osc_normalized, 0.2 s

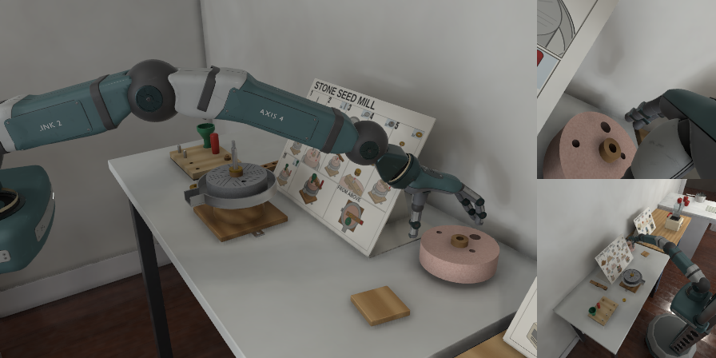R 867 -177 95, 22 -5 -98, 95 -23 22, 96, tips 15 -12 123, 24 106 124, 7 106 126. Base. Camera 365 -887 579, 21 88 -42, 97 -25 -5

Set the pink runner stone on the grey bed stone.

[0.027, -0.013, -0.112, 0.000, 0.000, 0.000, -1.00, 0.000, 0.000, 0.000, 0.000, 0.000, 0.000, 0.000, 0.000, 0.000, 0.000, 0.000, 0.000]
